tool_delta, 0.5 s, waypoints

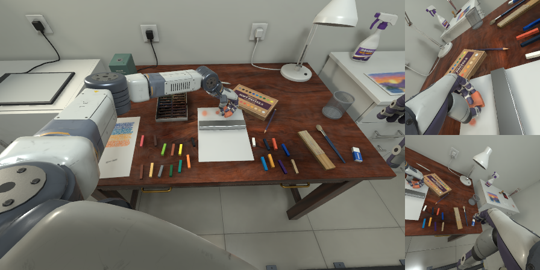R 338 245 196, 0 100 0, 47 0 88, 96, tips 15 -12 123, 21 106 124, 4 106 125, -13 107 122, -28 104 102. L 114 557 584, 0 100 0, -90 1 -43, 19, tips 15 -25 125, 21 -70 126, 5 -49 122, -12 -69 122, -17 -32 72. Base. Camera 1325, 0 78 63, 100 0 0

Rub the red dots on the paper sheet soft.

R500501500 L488487501500500500498t500498500i500502500m500497502r500501500l500500500 B500500500
